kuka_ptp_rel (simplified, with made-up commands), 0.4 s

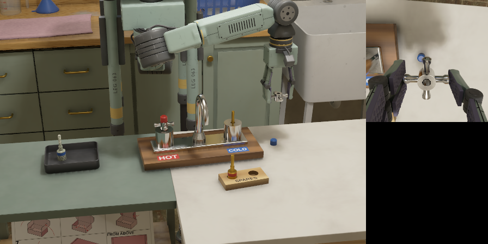R joints 10 112 -73 102 -65 100 94, 541 331 154, 0 1 -100, -7 100 1, 55. Torso joints 595. Camera 2087 -123 838, -89 10 -44, 12 99 -2

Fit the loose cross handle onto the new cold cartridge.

PTP_REL {A1 15.01, A2 -0.89, A3 5.22, A4 7.60, A5 2.51, A6 1.38, A7 -5.95}
GRIP(44.1)
SET_torso({t1 -1.1})
